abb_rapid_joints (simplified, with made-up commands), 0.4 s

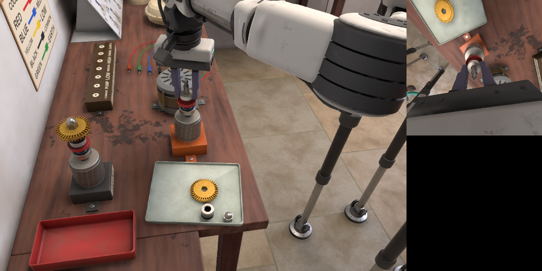R joints -39 107 89 119 74 83 -140, 625 -158 167, -1 0 -100, 87 -50 -1, 29. Torso joints 551. Camera 785 413 609, -24 -68 -70, -95 32 1
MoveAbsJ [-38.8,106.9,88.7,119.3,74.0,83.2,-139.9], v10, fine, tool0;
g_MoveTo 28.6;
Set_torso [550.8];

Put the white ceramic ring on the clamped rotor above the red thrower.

MoveAbsJ [-38.6,106.4,89.9,119.6,75.1,82.3,-140.1], v30, fine, tool0;
g_MoveTo 43.5;
